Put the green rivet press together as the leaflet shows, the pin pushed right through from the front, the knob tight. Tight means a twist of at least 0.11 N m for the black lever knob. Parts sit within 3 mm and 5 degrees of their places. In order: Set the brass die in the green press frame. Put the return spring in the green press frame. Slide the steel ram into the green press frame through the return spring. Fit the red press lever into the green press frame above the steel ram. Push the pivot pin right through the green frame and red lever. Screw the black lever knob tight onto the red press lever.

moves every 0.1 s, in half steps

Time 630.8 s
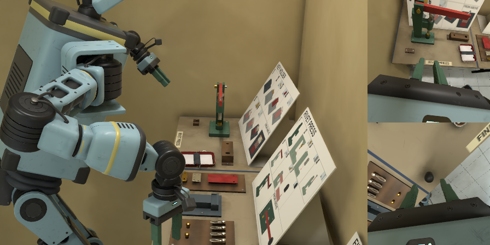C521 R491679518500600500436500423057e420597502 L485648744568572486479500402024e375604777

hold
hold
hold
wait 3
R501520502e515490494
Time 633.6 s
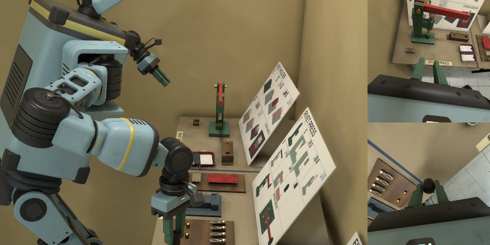C521 R497678526500600500438500421030e428594500 L485649744568572486479500402024e375604777

R567458571500492500500e579508483
R566460574500492500500e588514488
R560460577502488499500
R555462579502486499500
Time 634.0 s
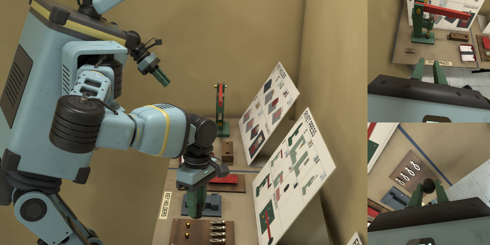C521 R508670540500600500444500417030e446596498 L485649744568572486479500402024e375604777

R551464584500482500500
R545464587500478500500
R538466593502474499500
R530468597502472499500
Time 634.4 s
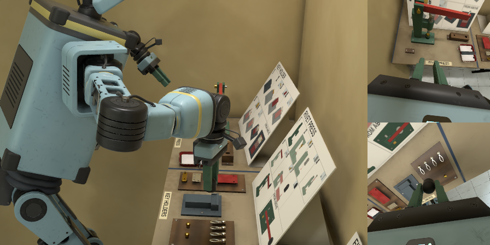C521 R518661562501600500460500408030e468597501 L485649744568572486479500402024e375604777

R528468596500470500500
R527470599500468500500
R523472601500468500500
R522474599500468500500
